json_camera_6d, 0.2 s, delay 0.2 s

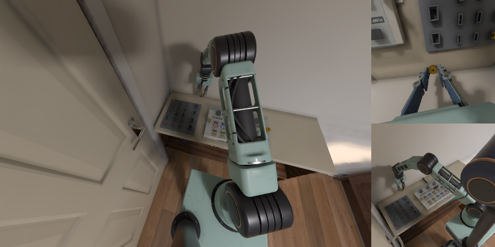R 114 -210 881, 2 40 92, -99 -10 6, 26. Base. Camera 702, 0 -54 -84
{"arm": {"position": [0.114, -0.210, 0.881], "rotation": [-0.113, 0.911, -0.397, -0.993, -0.096, 0.061], "gripper": 0.026}, "base": [0.000, 0.000, 0.000]}

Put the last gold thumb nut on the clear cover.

{"arm": {"position": [0.124, -0.198, 0.813], "rotation": [0.599, 0.743, -0.298, -0.796, 0.511, -0.325], "gripper": 0.021}, "base": [0.000, 0.000, 0.000]}
